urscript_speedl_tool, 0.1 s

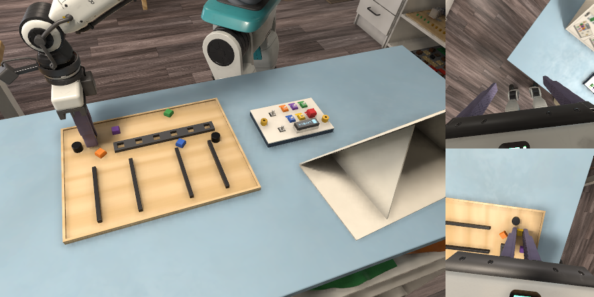R -278 529 479, 0 100 0, -31 0 95, 17. L 519 319 902, 0 100 0, -41 0 -91, 128. Base. Camera 552, 2 76 65, 100 -3 0

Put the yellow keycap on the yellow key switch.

speedl(in_tool([-0.086, -0.012, -0.114, 0.00, 0.00, 0.00]), a=5) # right
rq_move(254) # right
speedl(in_tool([0.000, 0.000, 0.000, 0.00, 0.00, 0.00]), a=5) # left
rq_move(0) # left
set_base([0.000, 0.000, 0.00])
